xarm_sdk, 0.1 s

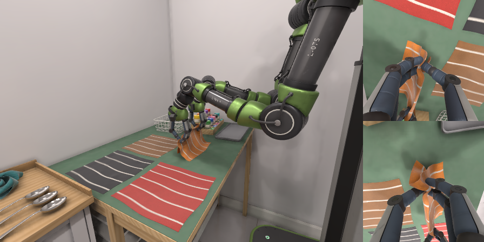R 535 -81 867, -4 0 -100, -99 11 4, 0, tips 0 -2 144, 12 12 144, -12 9 148. L 544 104 866, -5 0 -100, 99 10 -4, 0, tips 0 4 144, 12 -9 147, -12 -13 146. Base. Camera 209 728 1127, 45 -86 -25, -89 -45 -4
right.set_servo_cartesian([535.4, -80.8, 867.2, 177.5, -0.1, -96.2])
right.set_gripper_position(0)
right.move_thumb(0.0, -2.3, 143.9)
right.move_index(11.5, 11.8, 144.3)
right.move_middle(-11.5, 8.6, 147.6)
left.set_servo_cartesian([544.0, 104.3, 866.1, -177.4, -0.4, 95.9])
left.set_gripper_position(0)
left.move_thumb(0.0, 4.1, 144.1)
left.move_index(11.5, -9.0, 147.2)
left.move_middle(-11.5, -13.3, 145.7)
base.move(0.0, 0.0, 0.0)

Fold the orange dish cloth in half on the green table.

right.set_servo_cartesian([506.3, -81.3, 898.7, 177.3, -0.2, -96.2])
right.move_thumb(0.0, 17.5, 131.4)
right.move_index(11.5, 0.8, 139.7)
right.move_middle(-11.5, -13.8, 136.9)
left.set_servo_cartesian([513.6, 104.6, 897.6, -177.2, -0.4, 95.9])
left.move_thumb(0.0, -16.5, 131.8)
left.move_index(11.5, 11.8, 137.2)
left.move_middle(-11.5, 1.9, 139.5)
base.move(0.0, 0.2, 0.0)
